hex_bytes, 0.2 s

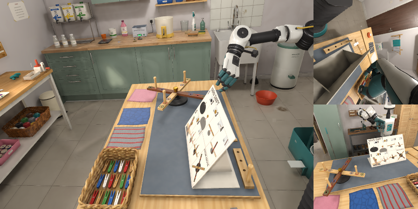R 234 423 813, -56 82 11, 3 15 -99, 19, tips 15 23 124, 15 70 126, 7 43 74, -10 41 66, -22 39 59. Base. Camera 770, -5 51 86, 100 10 0

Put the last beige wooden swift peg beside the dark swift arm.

7FD802803800800800CF78008008008008008008008008008008008008008008007BBA757B1
